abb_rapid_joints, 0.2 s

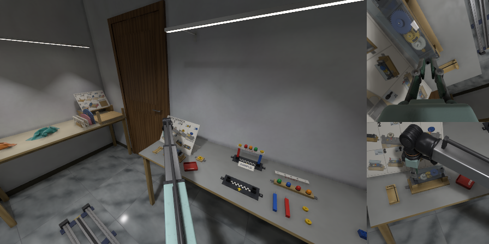R joints 48 96 229 229 0 -96 -17, 663 -676 108, 0 0 -100, 52 86 0, 13. Torso joints 506. Camera 5 92 771, 49 -77 -40, -84 -54 0
MoveAbsJ [47.7,96.3,228.8,228.8,-0.2,-96.2,-16.6], vmax, fine, tool0;
g_MoveTo 13.0;
Set_torso [505.7];

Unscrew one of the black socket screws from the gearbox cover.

MoveAbsJ [47.7,96.3,229.0,229.0,-0.2,-96.3,16.9], vmax, fine, tool0;
